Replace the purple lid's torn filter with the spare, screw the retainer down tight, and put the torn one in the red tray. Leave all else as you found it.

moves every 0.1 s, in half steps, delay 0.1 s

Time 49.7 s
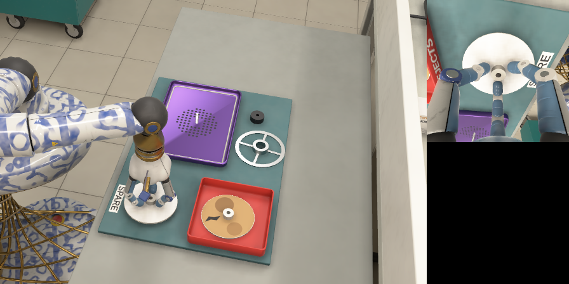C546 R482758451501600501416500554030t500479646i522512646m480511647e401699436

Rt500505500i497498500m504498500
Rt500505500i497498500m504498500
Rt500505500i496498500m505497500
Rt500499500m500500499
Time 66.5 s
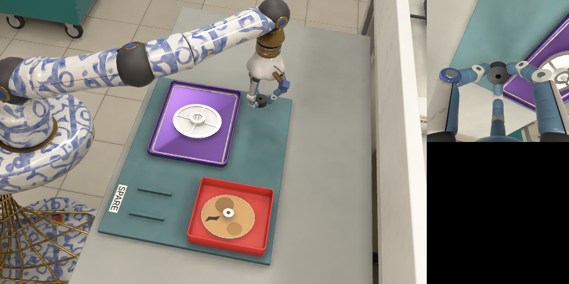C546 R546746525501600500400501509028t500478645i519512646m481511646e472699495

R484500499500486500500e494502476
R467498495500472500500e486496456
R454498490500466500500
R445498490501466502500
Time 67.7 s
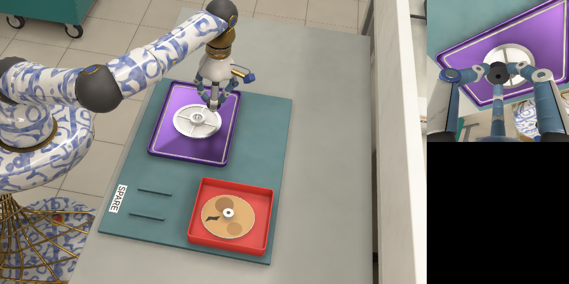C546 R514746520500600499413500451028t500479645i519512646m481511646e455694466

R464516494501480502500
R479518498
R491514500501498502500
hold
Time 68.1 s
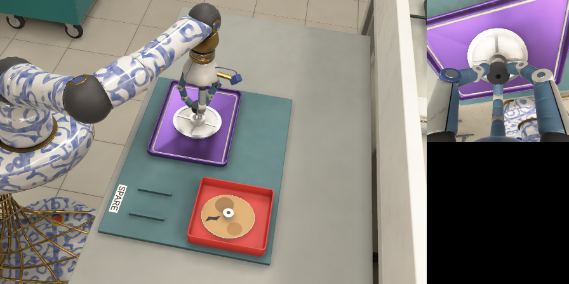C546 R506749519500600500421500439028t500479645i519512646m481511646e451696461

hold
hold
R500506500501496502500
R500512500500492500500
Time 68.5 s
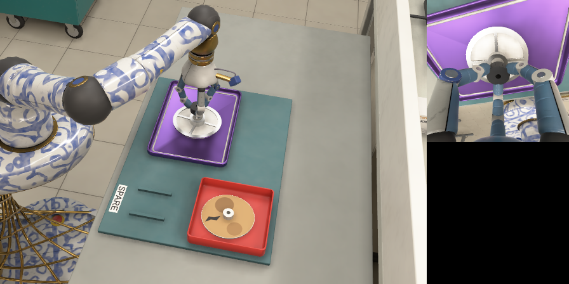C546 R506750519499600500421499438028t500479645i519512646m481511646e451696460

R502514499500492500500
R500512500500492500500
R500512500500494500500
R500512500500494500500
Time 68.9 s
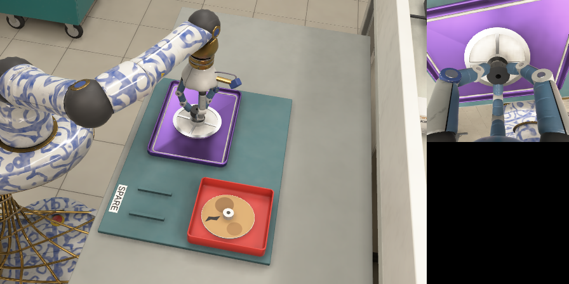C546 R506753519499600500425499433028t500479645i519512646m481511646e451698460

R500512500
R500508500500506500500
R500504500499546498500
R500502500499588498500e490476507
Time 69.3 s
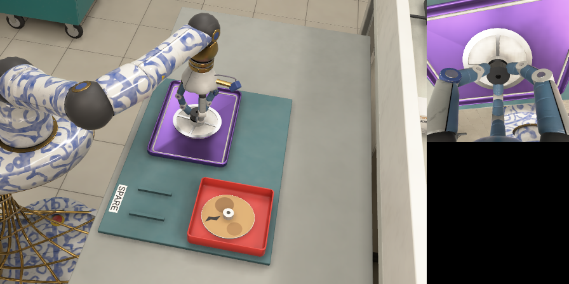C546 R506755519499600500423499436028t500479645i519512646m482511646e452699460

R502502499499610498500
R502502499500612500500e488466512
R502502499497614499500
R502502499497616499500e487464515
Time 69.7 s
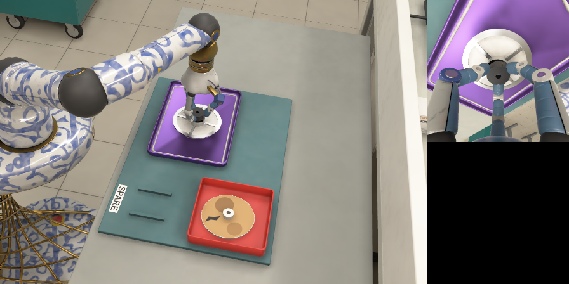C546 R506755519499600500400499508028t500479645i520512646m482512646e449692462

R502502499499614498500
R502502499499612498500
R502502499499612498500e486464522
R502502499499614498500
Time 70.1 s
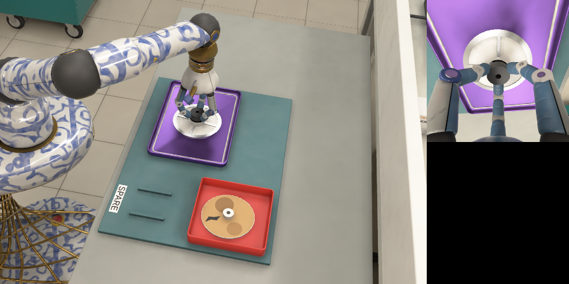C546 R506755519499600500439500579028t500478645i520511646m482512646e446684466

R501502497499614498500
R499502498497614499500e486464528
R500502500498614501500
R500502500500612500500
